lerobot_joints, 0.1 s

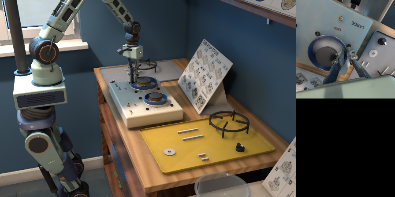R joints -17 35 4 107 -4 39 -13, 478 167 934, 0 0 -100, -60 80 0, 15. Torso joints 415. Base. Camera 49 -1535 1667, 26 86 -44, 96 -29 -1
{"j1.pos": -17.0, "j2.pos": 34.7, "j3.pos": 4.5, "j4.pos": 106.8, "j5.pos": -4.3, "j6.pos": 38.6, "j7.pos": -13.0, "grip.pos": 11, "t1.pos": 414.6, "forward.pos": 0.0, "left.pos": 0.0, "turn_left.pos": 0.0}

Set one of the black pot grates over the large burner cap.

{"j1.pos": -17.0, "j2.pos": 33.2, "j3.pos": 4.6, "j4.pos": 106.6, "j5.pos": -4.1, "j6.pos": 40.2, "j7.pos": -13.0, "grip.pos": 11, "t1.pos": 414.6, "forward.pos": 0.0, "left.pos": 0.0, "turn_left.pos": 0.0}
